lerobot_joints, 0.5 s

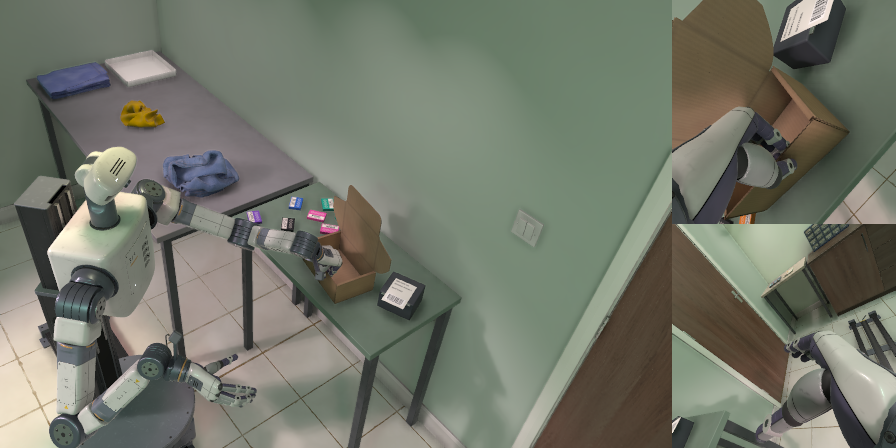R joints -3 29 12 144 17 -65 100, 503 -280 961, 77 58 -28, 60 -80 -2, 96, tips 15 -12 123, 21 106 124, 4 106 125, -13 107 122, -28 104 102. L joints 59 16 -39 82 5 -112 46, 660 217 871, -13 22 -97, -86 -51 0, 0, tips 16 -38 124, 22 -51 126, 4 -50 125, -12 -48 121, -27 -49 110. Torso joints 573. Base. Camera 746 -1158 2242, -4 77 -64, 99 13 9
{"right_j1.pos": -2.7, "right_j2.pos": 29.2, "right_j3.pos": 11.6, "right_j4.pos": 143.8, "right_j5.pos": 17.2, "right_j6.pos": -65.4, "right_j7.pos": 100.2, "right_grip.pos": 100, "right_thumb_x.pos": 14.9, "right_thumb_y.pos": -12.0, "right_thumb_z.pos": 123.1, "right_index_x.pos": 21.1, "right_index_y.pos": 105.6, "right_index_z.pos": 124.2, "right_middle_x.pos": 3.9, "right_middle_y.pos": 106.3, "right_middle_z.pos": 125.3, "right_ring_x.pos": -12.6, "right_ring_y.pos": 106.7, "right_ring_z.pos": 121.6, "right_little_x.pos": -28.1, "right_little_y.pos": 104.4, "right_little_z.pos": 102.2, "left_j1.pos": 58.7, "left_j2.pos": 15.6, "left_j3.pos": -38.7, "left_j4.pos": 81.6, "left_j5.pos": 4.6, "left_j6.pos": -112.3, "left_j7.pos": 45.5, "left_grip.pos": 0, "left_thumb_x.pos": 16.4, "left_thumb_y.pos": -38.3, "left_thumb_z.pos": 124.0, "left_index_x.pos": 21.8, "left_index_y.pos": -50.6, "left_index_z.pos": 125.7, "left_middle_x.pos": 3.8, "left_middle_y.pos": -49.7, "left_middle_z.pos": 124.7, "left_ring_x.pos": -12.4, "left_ring_y.pos": -48.1, "left_ring_z.pos": 121.2, "left_little_x.pos": -27.1, "left_little_y.pos": -48.7, "left_little_z.pos": 109.6, "t1.pos": 573.3, "forward.pos": 0.0, "left.pos": 0.0, "turn_left.pos": 0.0}

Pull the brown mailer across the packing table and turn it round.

{"right_j1.pos": -2.6, "right_j2.pos": 29.2, "right_j3.pos": 11.5, "right_j4.pos": 143.7, "right_j5.pos": 17.2, "right_j6.pos": -65.4, "right_j7.pos": 100.1, "right_grip.pos": 100, "right_thumb_x.pos": 14.9, "right_thumb_y.pos": -12.0, "right_thumb_z.pos": 123.1, "right_index_x.pos": 21.1, "right_index_y.pos": 105.6, "right_index_z.pos": 124.3, "right_middle_x.pos": 3.9, "right_middle_y.pos": 106.3, "right_middle_z.pos": 125.3, "right_ring_x.pos": -12.6, "right_ring_y.pos": 106.7, "right_ring_z.pos": 121.6, "right_little_x.pos": -28.1, "right_little_y.pos": 104.4, "right_little_z.pos": 102.2, "left_j1.pos": 64.2, "left_j2.pos": 13.0, "left_j3.pos": -45.9, "left_j4.pos": 72.4, "left_j5.pos": 7.9, "left_j6.pos": -114.9, "left_j7.pos": 58.4, "left_grip.pos": 0, "left_thumb_x.pos": 15.2, "left_thumb_y.pos": -64.4, "left_thumb_z.pos": 112.0, "left_index_x.pos": 19.0, "left_index_y.pos": -33.3, "left_index_z.pos": 117.6, "left_middle_x.pos": 4.6, "left_middle_y.pos": -43.8, "left_middle_z.pos": 121.3, "left_ring_x.pos": -11.4, "left_ring_y.pos": -45.0, "left_ring_z.pos": 119.8, "left_little_x.pos": -27.5, "left_little_y.pos": -49.1, "left_little_z.pos": 109.6, "t1.pos": 573.1, "forward.pos": 0.0, "left.pos": 0.0, "turn_left.pos": 0.0}
